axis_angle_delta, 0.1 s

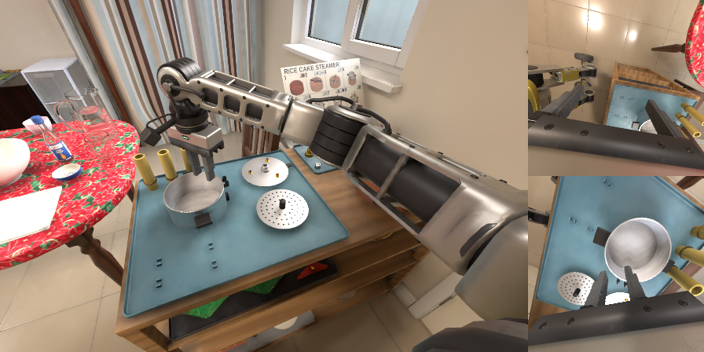R 532 -39 161, 0 0 -100, 77 64 0, 30. L 332 241 273, 0 0 -100, 100 -4 0, 110. Base. Head -22 40. Camera 119 -31 479, 71 -28 -65, -37 -93 0

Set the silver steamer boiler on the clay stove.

right position: -0.4 -0.4 -1.1; rotation: 0.02 -0.08 1.00 0.1
left position: 0.0 0.0 0.0
base: 0.0 0.0 0.0
